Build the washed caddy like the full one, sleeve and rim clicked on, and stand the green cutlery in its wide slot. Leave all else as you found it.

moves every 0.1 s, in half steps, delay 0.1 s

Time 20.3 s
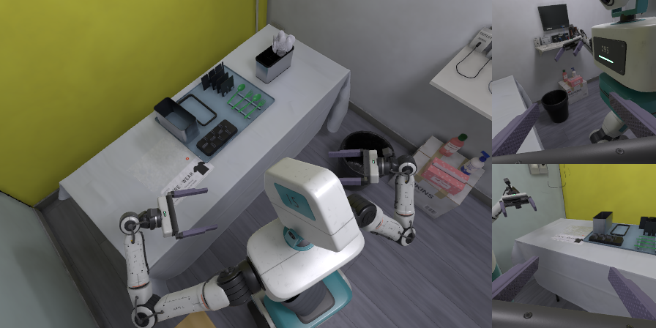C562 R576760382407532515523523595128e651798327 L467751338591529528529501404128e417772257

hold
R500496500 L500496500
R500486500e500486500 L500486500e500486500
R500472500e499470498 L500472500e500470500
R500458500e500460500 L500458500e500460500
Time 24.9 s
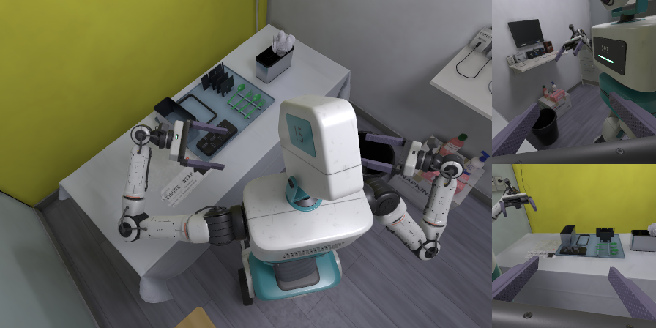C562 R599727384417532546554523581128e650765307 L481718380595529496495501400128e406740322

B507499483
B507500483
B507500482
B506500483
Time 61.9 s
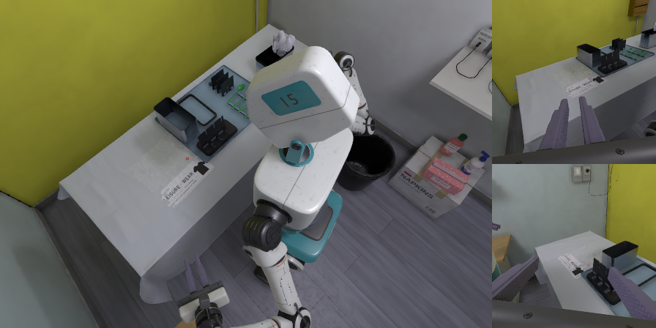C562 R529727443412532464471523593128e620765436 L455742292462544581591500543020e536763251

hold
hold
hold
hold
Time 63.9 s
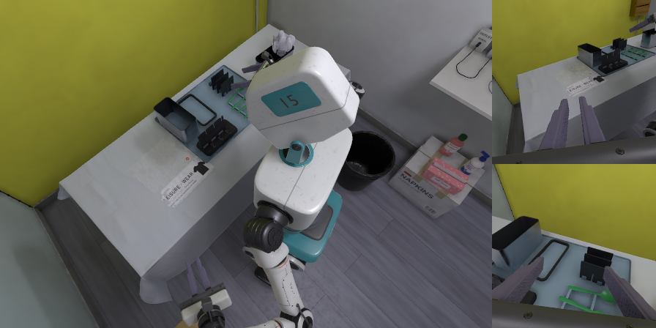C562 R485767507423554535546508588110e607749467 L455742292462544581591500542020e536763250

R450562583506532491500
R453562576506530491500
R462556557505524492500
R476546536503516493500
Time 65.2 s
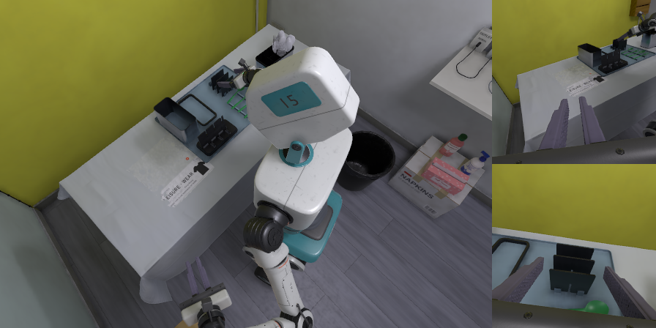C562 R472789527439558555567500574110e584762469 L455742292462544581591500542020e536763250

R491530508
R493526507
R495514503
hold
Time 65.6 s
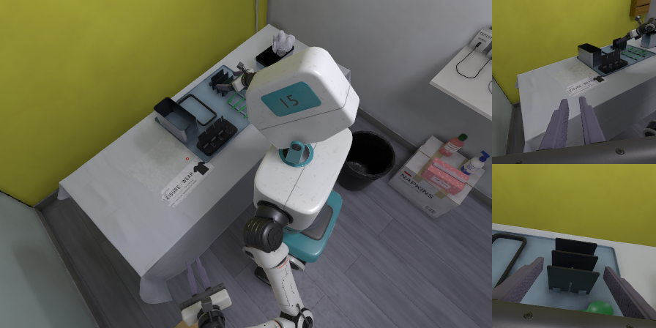C562 R470794528439557555567500574110e582764468 L455742292462544581591500542020e536763250

R500500500
R500500500500500500493
hold
R500500500
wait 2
R500500500500500500493
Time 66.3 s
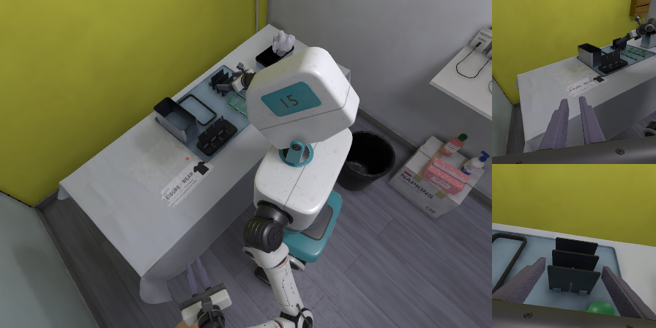C562 R470794528439557555567500574103e582764468 L455742292462544581591500542020e536763250

hold
R500500500500500500493
hold
R500500500500500500493
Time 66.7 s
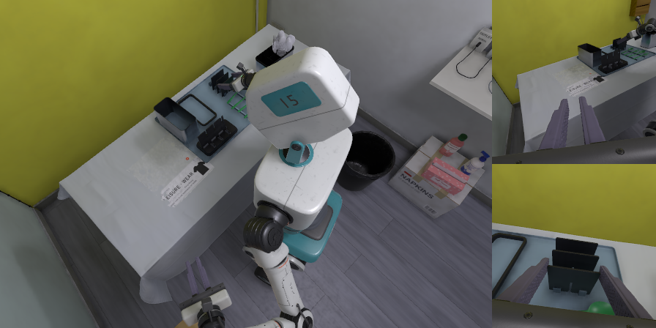C562 R470794528439557555567500574092e582764468 L455742292462544581591500542020e536763250

hold
hold
R500498500
R500480500
R500460500500498500500
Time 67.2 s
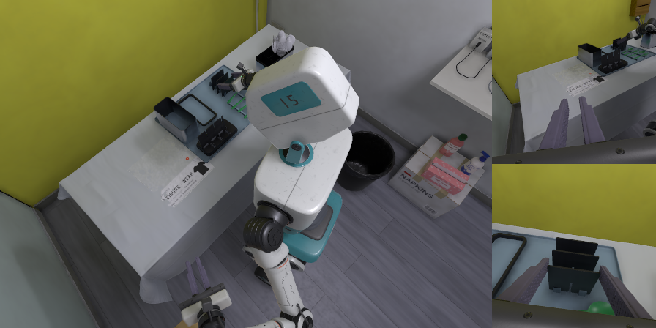C562 R470792528439557555567500574091e582763468 L455742292462544581591500542020e536763250

R500452496500490500500
R495448489500480500500
R492444476500470500500
R490442466500466500500
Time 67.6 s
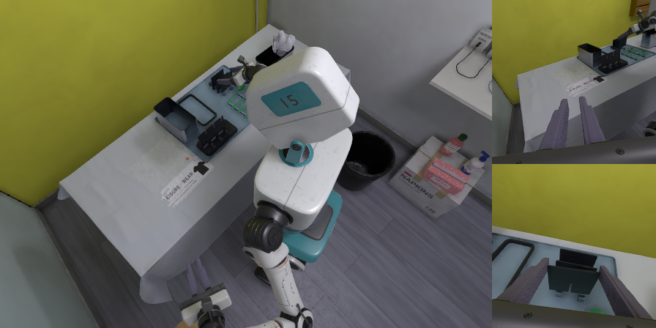C562 R470783526434557548559500581091e585758472 L455742292462544581591500542020e536763250

R490446454500464500500
R487452445500462500500
R486460440500462500500
R487464435500462500500
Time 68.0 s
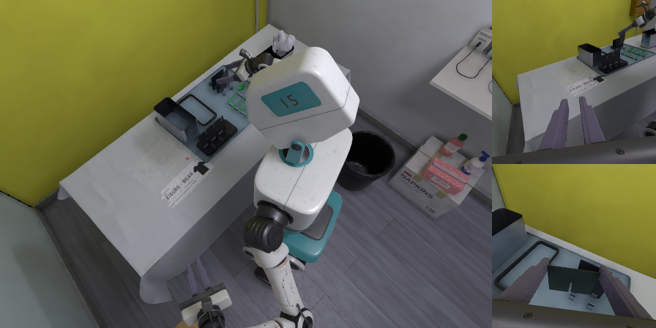C562 R467770514422557526532499595091e591745478 L455742292462544581591500542020e536763250

R487468430498462501500
R489472429498462501500
R489476429500462500500
R489478429500462500500
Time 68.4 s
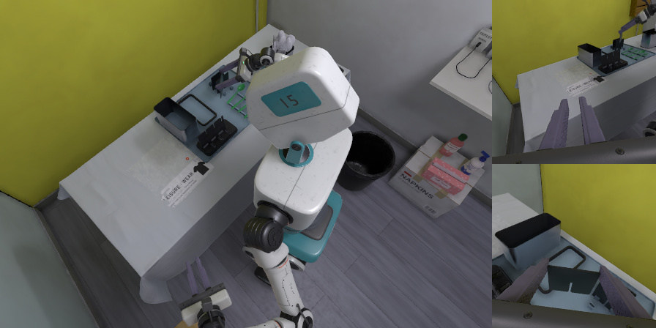C562 R464764499418557503504499600091e591741479 L455742292462544581591500542020e536763250

R489482426499464498500
R489484426499464498500
R489486426500462500500
R491488425500462500500
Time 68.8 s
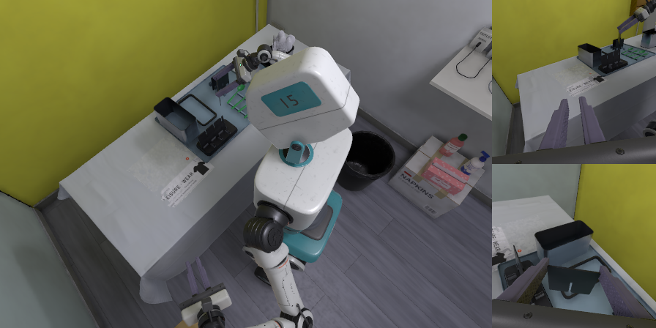C562 R462760483421558481476500597091e586743480 L455742292462544581591500542020e536763250

R491492425500462500500
R491492425500464500500
R491496425498464501500
R494498426500462500500
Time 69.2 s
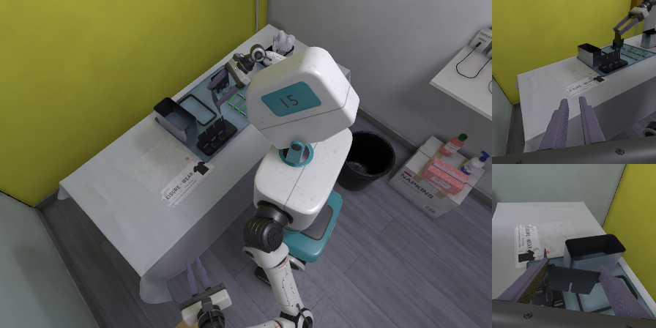C562 R460759466429558459450500587091e577746480 L455742292462544581591500542020e536763250

R495504428500462500500
R495510432499466498500
R495516447499472498500
R498516466500480500500
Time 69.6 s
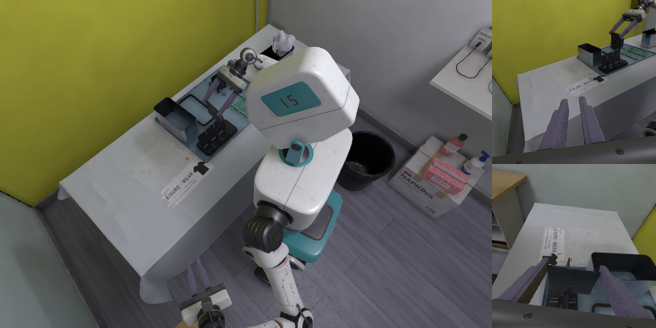C562 R459761452442558442429500571091e566750479 L455742292462544581591500542020e536763250

R499510484500490500500
R501504494500496500500
hold
hold
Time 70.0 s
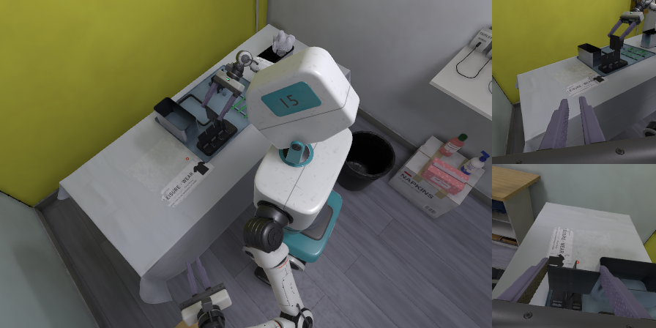C562 R459762450445558440426500567091e565750478 L455742292462544581591500542020e536763250

R498510504
R495520508
R496528505
R498532501
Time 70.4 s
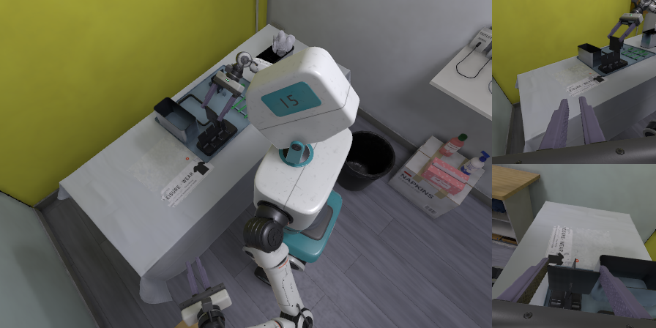C562 R458765451445558439426500567091e565751478 L455742292462544581591500542020e536763250

R500542500
R500550500
R500544500
R502534499
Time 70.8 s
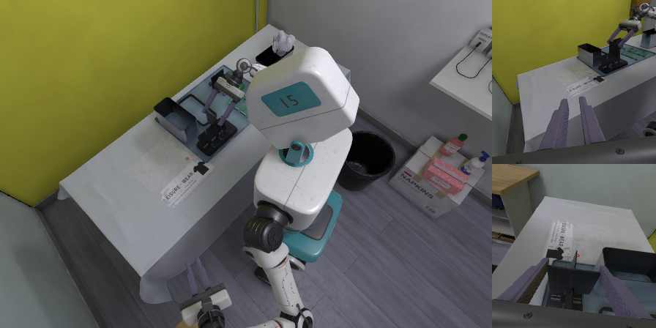C562 R458775451445558439426500567091e566755476 L455742292462544581591500542020e536763250

R502530499
R502530499
R503528498
R502528496
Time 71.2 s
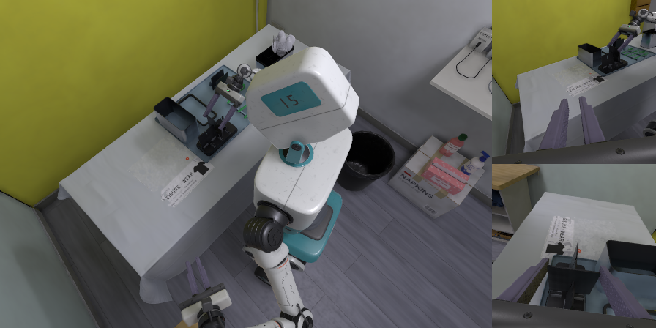C562 R459782450445558440426500567091e568757475 L455742292462544581591500542020e536763250

R501526497
R502524499
R503522501
R500518500
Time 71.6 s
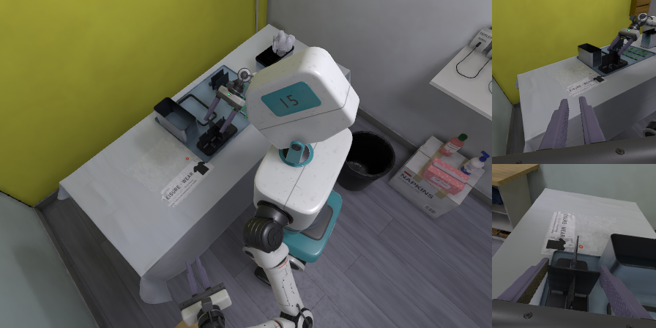C562 R459787450445558440426500567091e568758474 L455742292462544581591500542020e536763250

R498512501
hold
hold
hold
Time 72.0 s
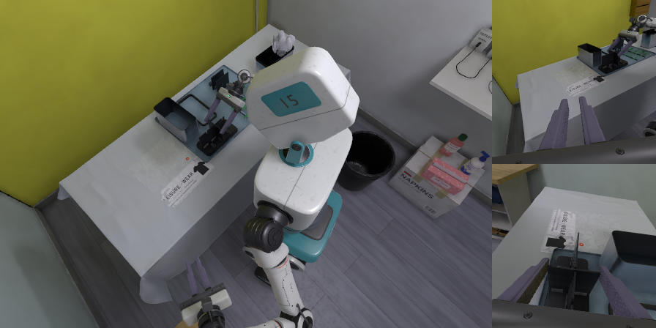C562 R459789450445558440426500567091e568759473 L455742292462544581591500542020e536763250

R500500500500500500515
hold
hold
hold
R500494500
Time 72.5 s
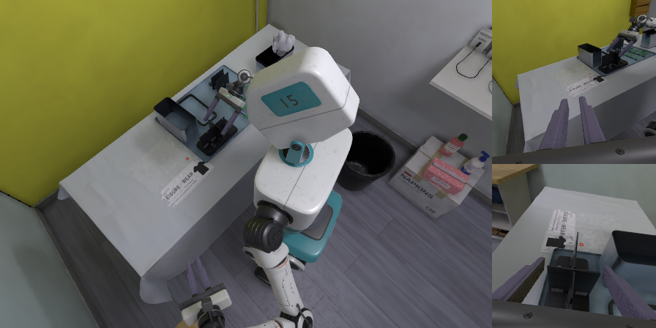C562 R459789450445558440426500567106e568759473 L455742292462544581591500542020e536763250

R500478500
R498460501500502500500
R499452506500510500500e510490505
R499448513500520500504
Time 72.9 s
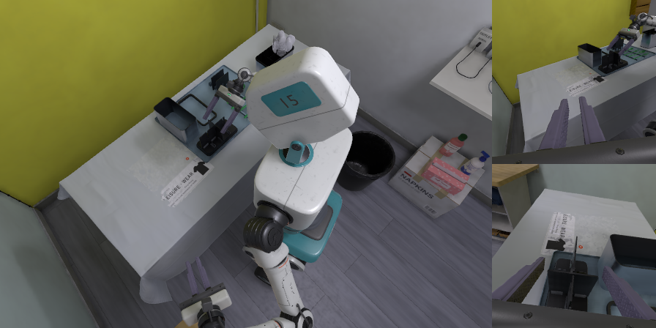C562 R458783450444558440427500569106e569757475 L455742292462544581591500542020e536762250

R499450529500530500500
R500452545500534500500
R502462560498536501500
R502472567498538501500
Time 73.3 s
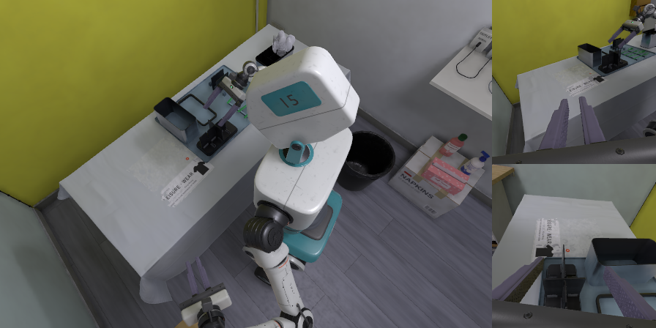C562 R459772458432558455445500583110e577752477 L456742292462544581591500542020e536762250

R502482572500538500500
R503490576501536502500
R506496577501536502500
R506500577500536500500
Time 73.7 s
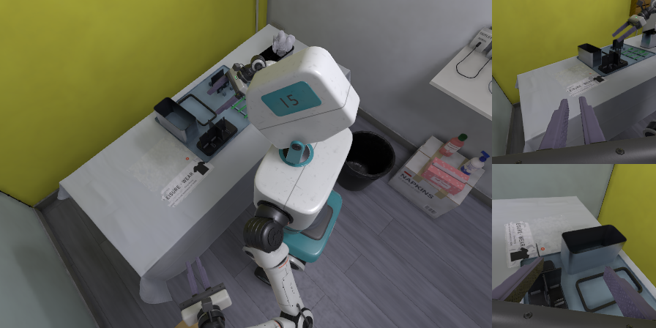C562 R459769474422557476470500595110e585747478 L455742292462544581591500542020e536762250

R504504575500538500500
R507508576500538500500
R509510575500536500500
R507510576500536500500
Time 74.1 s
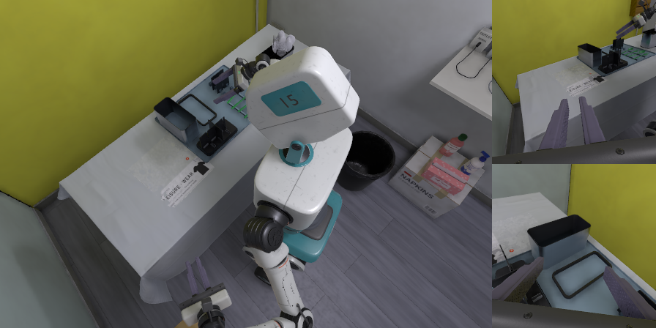C562 R461770490418557498498500600110e589744478 L455742292462544581591500542020e536762250

R507514576500538500500
R509516575502538499500
R511516574502538499500
R511518574500538500500
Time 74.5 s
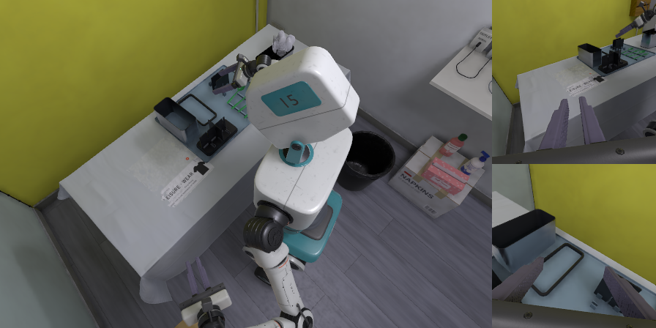C562 R463773507421557521525500597110e588747477 L455742292462544581591500542020e536762250

R510522572500538500500
R511526571500538500500
R512528568500538500500
R510530562500536500500
